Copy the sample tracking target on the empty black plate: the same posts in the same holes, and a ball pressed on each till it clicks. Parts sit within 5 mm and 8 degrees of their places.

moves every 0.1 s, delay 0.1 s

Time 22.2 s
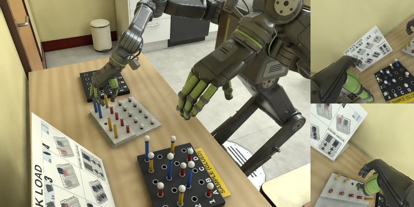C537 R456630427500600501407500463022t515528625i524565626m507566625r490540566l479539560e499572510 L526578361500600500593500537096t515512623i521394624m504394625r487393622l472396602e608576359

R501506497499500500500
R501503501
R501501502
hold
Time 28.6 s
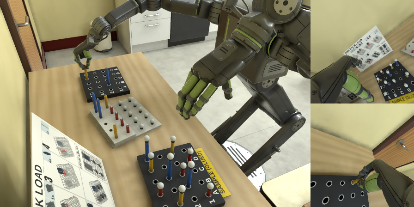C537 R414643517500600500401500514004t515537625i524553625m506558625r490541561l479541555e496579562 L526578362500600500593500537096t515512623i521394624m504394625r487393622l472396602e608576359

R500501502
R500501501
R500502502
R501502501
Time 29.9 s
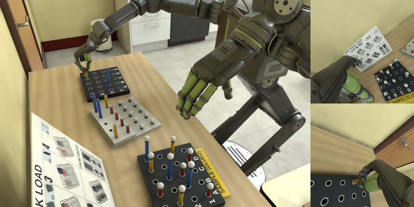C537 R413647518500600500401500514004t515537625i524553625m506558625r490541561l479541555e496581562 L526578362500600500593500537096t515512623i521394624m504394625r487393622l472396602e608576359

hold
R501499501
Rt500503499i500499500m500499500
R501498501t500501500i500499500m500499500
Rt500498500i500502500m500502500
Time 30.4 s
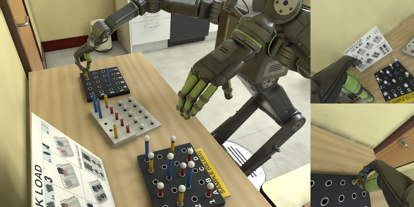C537 R413647518500600500401500514004t515537625i524554626m506558626r490541561l479541555e496581562 L526578362500600500593500537096t515512623i521394624m504394625r487393622l472396602e608576359

R501497501t500496500i500505500m500504500
R501493500t500491500i500512500m500510500r500500501l500500501
R501486500m500509500r500499503l500500502
R502480498t500495500m500503500r500498503
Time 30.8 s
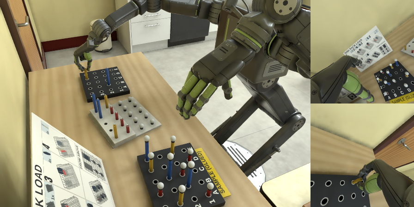C537 R413645518500600500401500514020t515529625i524563626m506566625r490541562l478541556e496580562 L526578362500600500593500537096t515512623i521394624m504394625r487393622l472396602e608576359

R505478494i499502500r500499503l500500502
R511479484r500500502
R518483472r500500502
R523487462l500499501e497487484
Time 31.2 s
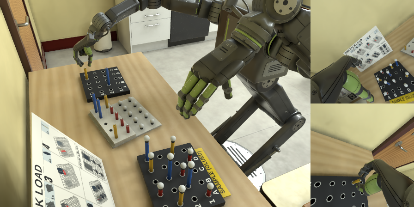C537 R417636511499600500401499514022t515528625i523565626m506566625r490540565l478541558e496576561 L526578362500600500593500537096t515512623i521394624m504394625r487393622l472396602e608576359

R526490458r500500501
R527491457
R527492457l501499501
R527492456
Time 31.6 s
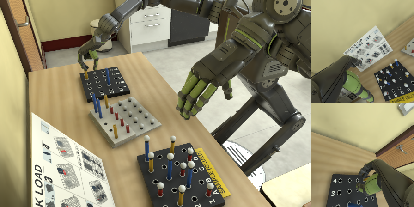C537 R427633495499600500401499514022t515528625i523565626m506565625r490540566l478540559e495572556 L526578361500600500593500537096t515512623i521394624m504394625r487393622l472396602e608576359

R527492457
R527492457
R527493457
R526494459
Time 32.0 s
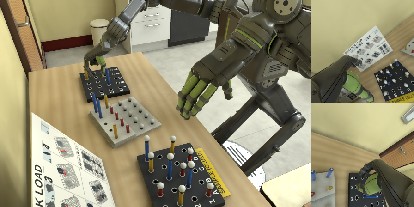C537 R440630473499600500401499514022t515528625i523565626m506565625r490540566l479539560e494569540 L526578361500600500593500537096t515512623i521394624m504394625r487393622l472396602e608576359

R523498465500500499500
R518502474
R510505485
R505506494
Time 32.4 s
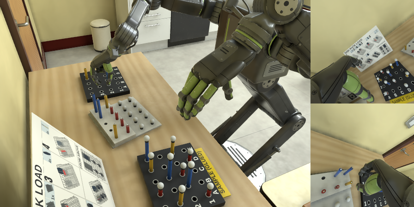C537 R447630462500600501401500514022t515528625i523565626m506565625r490540566l479539560e495569532 L526578361500600500593500537096t515512623i521394624m504394625r487393622l472396602e608576359

R502505499
R501503501
hold
hold
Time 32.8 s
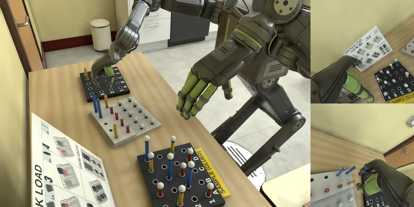C537 R448633461500600500401500514022t515528625i523565626m506565625r490540566l479539560e495570530 L526578361500600500593500537096t515512623i521394624m504394625r487393622l472396602e608576359

hold
R500509501
R499520501
R500527501
R500526501
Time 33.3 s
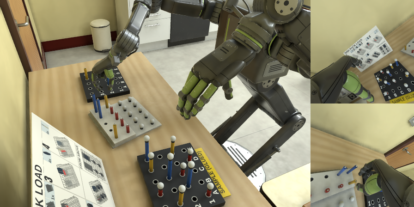C537 R447638460500600500401500514022t515528625i523565626m506565625r490540566l479539560e494574529 L526578361500600500593500537096t515512623i521394624m504394625r487393622l472396602e608576359

R501520501
R501511501
R501504501
hold
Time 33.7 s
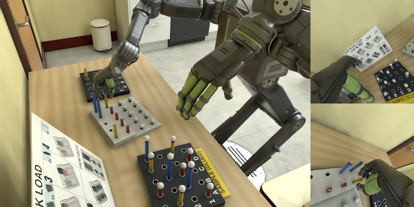C537 R447646460500600500401500514022t515528625i523565626m506565625r490540566l479539560e494577528 L526578361500600500593500537096t515512623i521394624m504394625r487393622l472396602e608576359

hold
hold
R501500502t500507500i500494500m500495500
hold
Ri500494500m500495500
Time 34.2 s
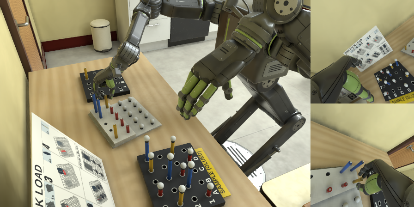C537 R447646460500600500401500514014t515532625i523561626m506562626r490540566l479539560e494577528 L526578361500600500593500537096t515512623i521394624m504394625r487393622l472396602e608576359

R500500501t500506500i500494500m500495500
Rt500506500i500494500m500495500
Rt500506500i500494500m500495500
Rt500503499i500497499m500499499
